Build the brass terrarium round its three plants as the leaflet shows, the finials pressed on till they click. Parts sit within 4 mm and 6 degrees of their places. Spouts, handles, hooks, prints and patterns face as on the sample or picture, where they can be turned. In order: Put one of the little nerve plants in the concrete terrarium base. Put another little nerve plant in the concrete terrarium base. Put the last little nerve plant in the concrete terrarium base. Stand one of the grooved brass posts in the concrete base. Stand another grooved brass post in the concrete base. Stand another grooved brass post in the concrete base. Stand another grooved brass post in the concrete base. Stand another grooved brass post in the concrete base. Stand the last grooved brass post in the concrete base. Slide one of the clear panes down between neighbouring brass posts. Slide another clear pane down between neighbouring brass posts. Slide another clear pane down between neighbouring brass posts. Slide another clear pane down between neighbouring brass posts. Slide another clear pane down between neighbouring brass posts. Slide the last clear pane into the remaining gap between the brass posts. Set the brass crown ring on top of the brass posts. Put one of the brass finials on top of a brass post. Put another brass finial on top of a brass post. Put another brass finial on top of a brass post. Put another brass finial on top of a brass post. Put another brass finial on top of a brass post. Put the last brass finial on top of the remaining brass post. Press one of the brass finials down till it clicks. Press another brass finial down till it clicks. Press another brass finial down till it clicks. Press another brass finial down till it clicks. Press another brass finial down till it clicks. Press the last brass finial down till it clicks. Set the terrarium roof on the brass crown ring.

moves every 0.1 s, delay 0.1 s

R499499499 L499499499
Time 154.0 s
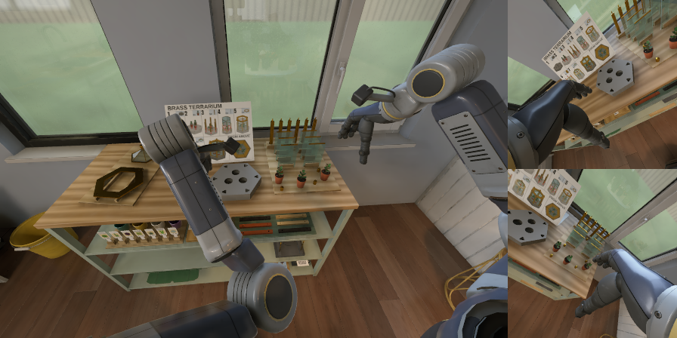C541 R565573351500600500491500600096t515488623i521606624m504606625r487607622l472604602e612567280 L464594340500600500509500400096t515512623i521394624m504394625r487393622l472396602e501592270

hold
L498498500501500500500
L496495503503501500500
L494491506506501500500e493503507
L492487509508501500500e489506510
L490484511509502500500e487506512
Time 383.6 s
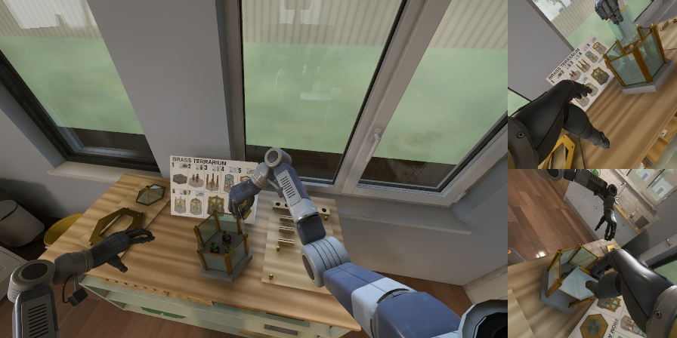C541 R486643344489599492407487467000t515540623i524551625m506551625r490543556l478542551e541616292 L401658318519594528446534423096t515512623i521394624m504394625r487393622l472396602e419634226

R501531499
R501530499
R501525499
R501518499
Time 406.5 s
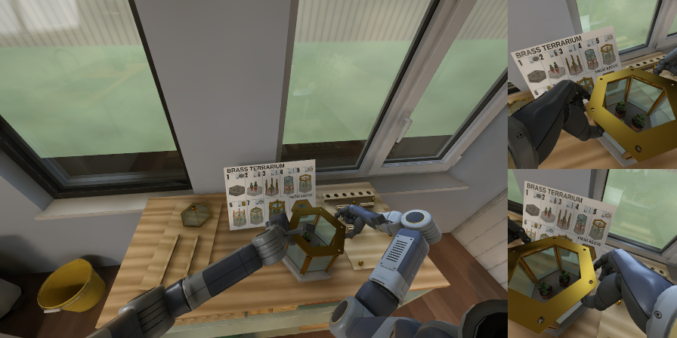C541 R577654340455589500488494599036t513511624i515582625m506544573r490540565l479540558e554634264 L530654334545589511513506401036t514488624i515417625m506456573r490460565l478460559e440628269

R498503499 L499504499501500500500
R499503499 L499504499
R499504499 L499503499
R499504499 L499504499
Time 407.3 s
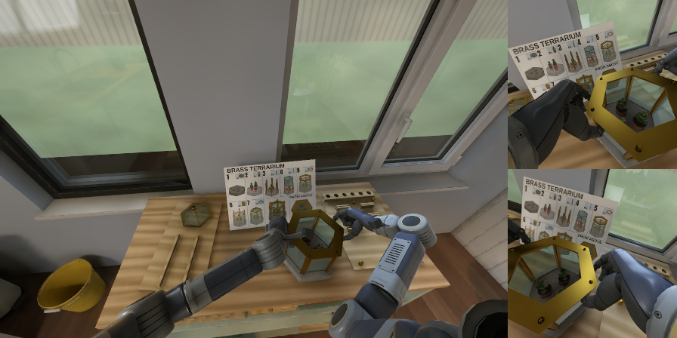C541 R577658340455589500488494599036t513511624i515582625m506544573r490540565l479540558e554634263 L530658334545589512513507401036t515488624i515417625m506456573r490460565l478460559e440629267

hold
Rt502499501i501502500m500500501r500500501l500500501
Ri500502500
Rm500500501
Rt502500500l500499501
hold
R500499499t502493500i500507500 L498499499t500501500
R503499499t502490500i500508500 L495499498t500504500i500497500
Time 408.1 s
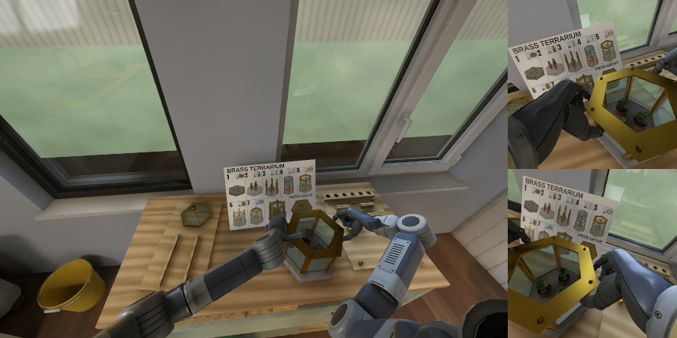C541 R577658341455589500488494599041t515508625i515585625m506544574r490540566l478539560e554634263 L530658334545589512513507401036t514488624i515418625m506456573r490460565l478460559e440629267

R506499500t502490500 L492499498t501508500i500493500m500500501r500500501
R508499500t500496500 L490500498t501509500i500491500l501501501
R508499500t499501500 L490500498m500500501r500500501
R508499500 L491499498t500503500
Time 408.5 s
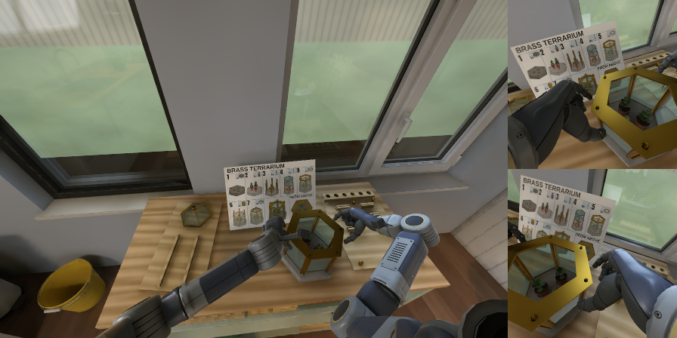C541 R581658341455589500488494599052t516500625i515591625m506544574r490540566l478539560e555634265 L527658334545589512513507401049t515497624i515409625m506456574r490460566l479461560e438630264

R506498500 L493499498
R503497500 L495498498
R500495499 L498496498
R499491498 L499491499
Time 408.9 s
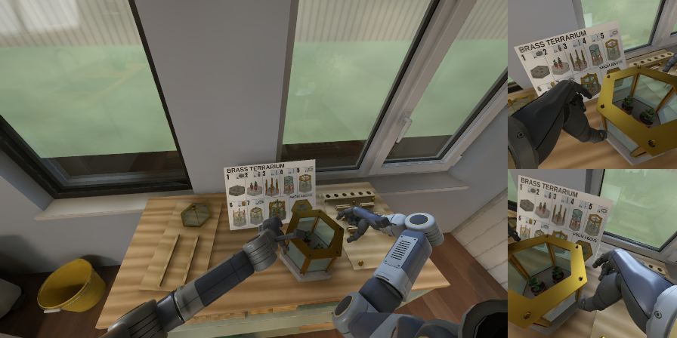C541 R583657341455589500488494599051t515502625i515591625m506544574r490540566l478539560e556633266 L525658334545589512513507401051t515498624i515408625m506456574r490460566l479461560e437631263

R497485498 L497485499
R493478498500500499500 L492479500500501501500
R486473496500499498500 L484476501501502502500
R475471493500498496500 L473475501502504503500e485498499
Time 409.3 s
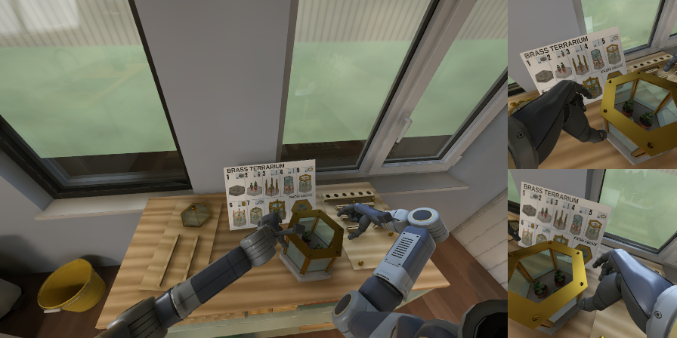C541 R581650341456590500488494599051t515502625i515591625m506544574r490540566l478539560e556633267 L523651334544589512511507401051t515498624i515408625m506456574r490460566l479461560e437630264

R465472491500498494500 L464476501502506503500e479500494
R458472489500498493500 L456477502502507504500e478500490
R455472489500498493500 L453478502502508505500e478500489
R454473488500498493500 L452479502503508505500e478499489
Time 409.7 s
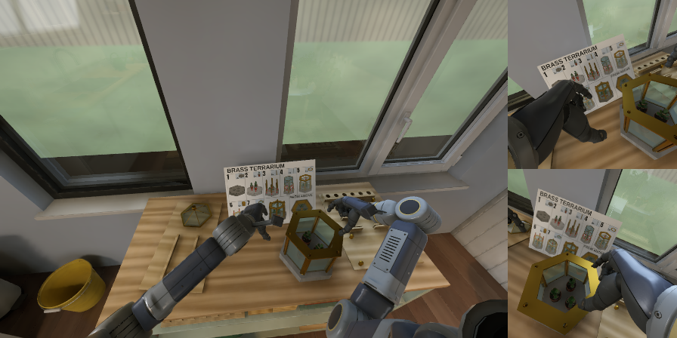C541 R564637337466594499484495599051t515502625i515591625m506544574r490540566l478539560e551635262 L504640335539591510500511401051t515498624i515408625m506456574r490460566l479461560e427630260

R454475488501498493500 L452480503503508505500
R453476488501497493500 L451481503503508505500
R452477488500497493500 L451482503504508505500
R452477488500498492500 L451482503504508505500e476493492
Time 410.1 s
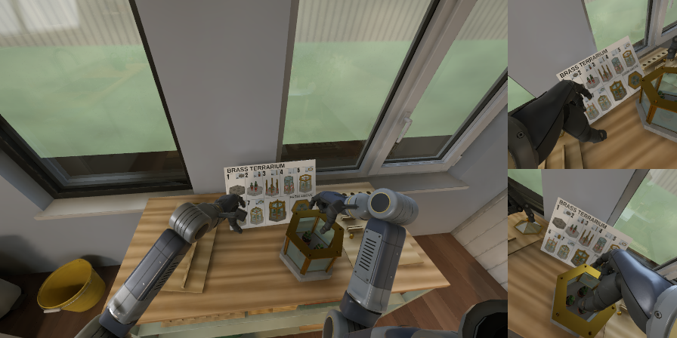C541 R546628332475597499481496598051t515502625i515591625m506544574r490540566l478539560e548636260 L485632337535593511489515402051t515498624i515408625m506456574r490460566l479461560e420629256

R452477488501498492500 L450482503504508505500e474490494
R452479488501497493500 L450483503504508505500e475489493
R452480488500497493500 L451483502504508505500
R454483488500498492500 L451483502504508504500
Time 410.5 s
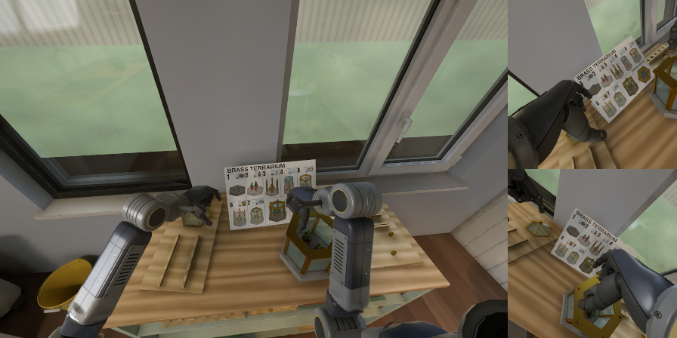C541 R523618327489599499477498597051t515502625i515591625m506544574r490540566l478539560e543633266 L461624339529595513475521406051t515498624i515408625m506456574r490460566l479461560e407625251

R457486488501498493500 L451484503504508504500
R462492489501498494500 L450484503505508504500
R469498491501498495500e482496503 L451485502505508504500
R480504494500498497500e487500496 L451485502505508504500
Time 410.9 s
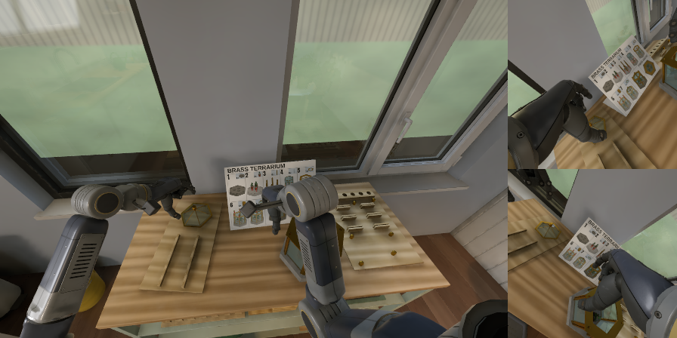C541 R508614323498600500475500597051t515502625i515591625m506544574r490540566l478539560e538631270 L441618341525595516464525410051t515498624i515408625m506456574r490460566l479461560e401621249

R489507496500499499500 L451485502505508504500
R497506498 L451486502505509503500
R501503499500500500500 L452488503505509503500e483482500
L453490503505508503500e484482501
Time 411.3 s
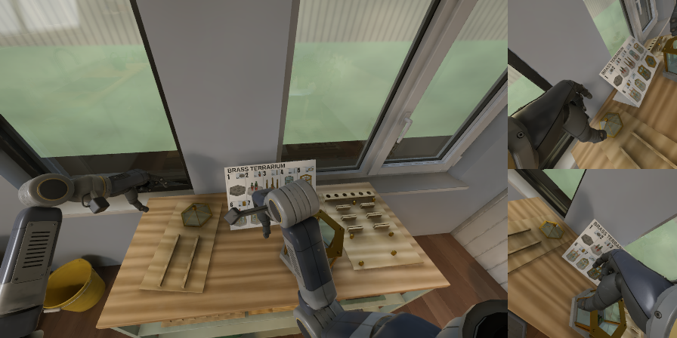C541 R504616322500600500474500596051t515502625i515591625m506544574r490540566l478539560e535631268 L417612342523595521450530419051t515498624i515408625m506456574r490460566l479461560e392613248

R501501499 L455493502505507503500e487485502
L462496501505506502500
L470500501504505502500
R502499499 L480504501503503502500
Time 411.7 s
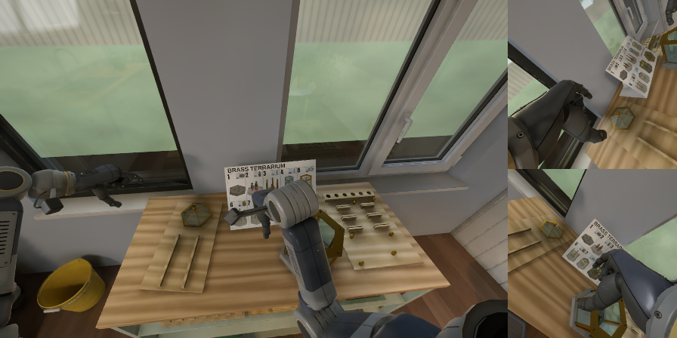C541 R504617322500600500473500596051t515502625i515591625m506544574r490540566l478539560e536631268 L399610344522594526442534426051t515498624i515408625m506456574r490460566l479461560e388608249

L488506500501502501500
L495505499
L500503499
hold
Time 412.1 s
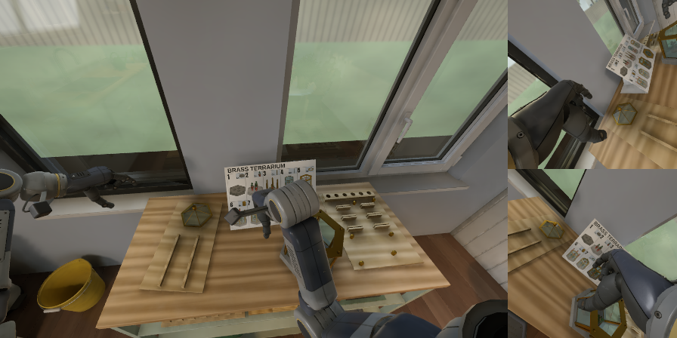C541 R504616322500600500473500596051t515502625i515591625m506544574r490540566l478539560e536631268 L395612344522594526440534428051t515498624i515408625m506456574r490460566l479461560e387608249

hold
hold
B499498501
B498493504
B496486507
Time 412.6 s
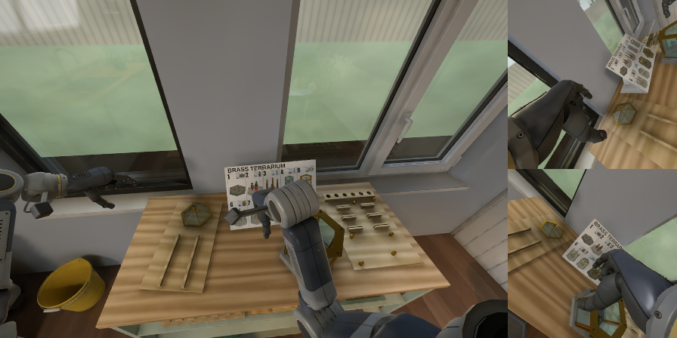C541 R504616322500600500473500596051t515502625i515591625m506544574r490540566l478539560e537631267 L396613344522594526440534428051t515498624i515408625m506456574r490460566l479461560e388608249

B495478510
B493471513
B492466516
B490460519
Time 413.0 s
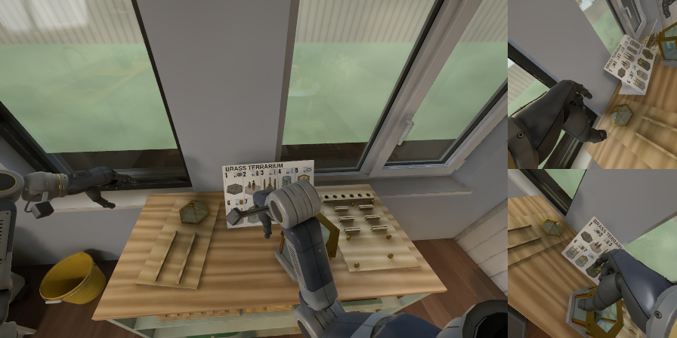C541 R504616322500600500473500596051t515502625i515591625m506544574r490540566l478539560e536632267 L396612344522594526440534428051t515498624i515408625m506456574r490460566l479461560e388608249

B489455522
B488450524
B487445526
B486441528
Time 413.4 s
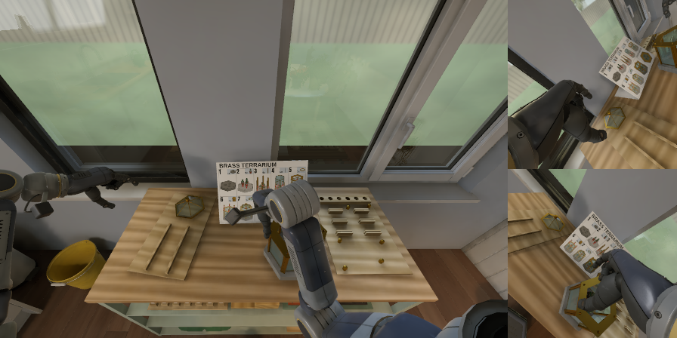C541 R504616322500600500473500596051t515502625i515591625m506544574r490540566l478539560e537632268 L396613344522594526440534428051t515498624i515408625m506456574r490460566l479461560e388608249

B485437530
B485435532
B484432533
B484431533
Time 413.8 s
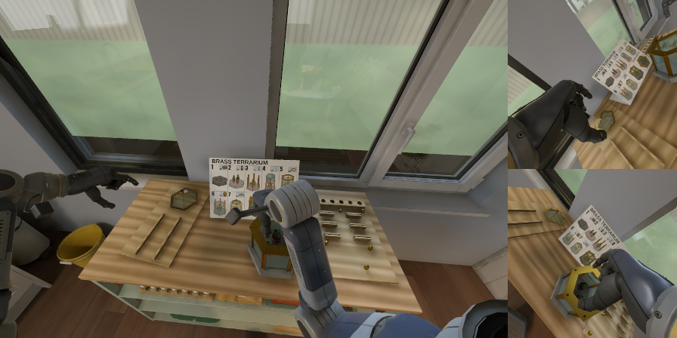C541 R504616322500600500473500596051t515502625i515591625m506544574r490540566l478539560e536632268 L396612344522594526440534428051t515498624i515408625m506456574r490460566l479461560e388608249

B484430533
B484430533
B484431533
B484432533
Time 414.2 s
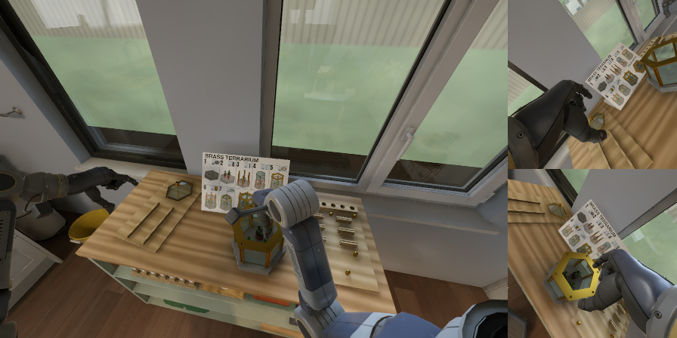C541 R504616323500600500473500596051t515502625i515591625m506544574r490540566l478539560e535631268 L396612344522594526440534428051t515498624i515408625m506456574r490460566l479461560e387608249

B484434532
B485436531
B486439529
B486443527
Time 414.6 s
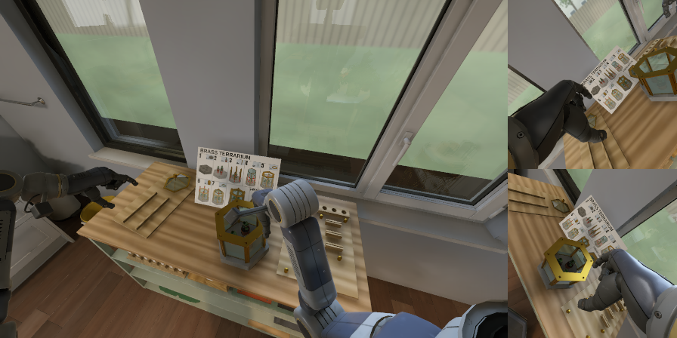C541 R504616323500600500473500596051t515502625i515591625m506544574r490540566l478539560e535631268 L395612344522594526440534428051t515498624i515408625m506456574r490460566l479461560e387608250

B487448525
B489452523
B490457521
B491463518
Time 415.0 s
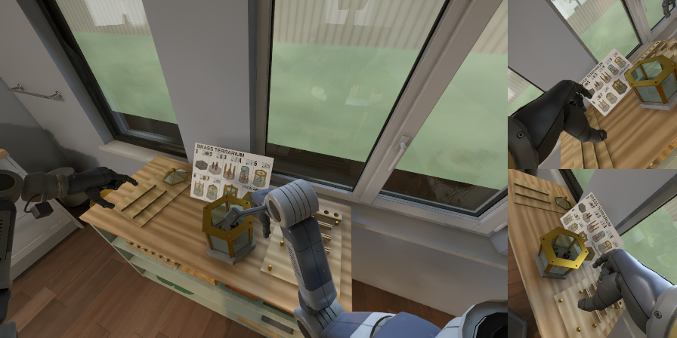C541 R503616323500600500473500596051t515502625i515591625m506544574r490540566l478539560e535631268 L395612344522594526440534428051t515498624i515408625m506456574r490460566l479461560e387608249

B492470515
B494476511
B495483508
B497489505
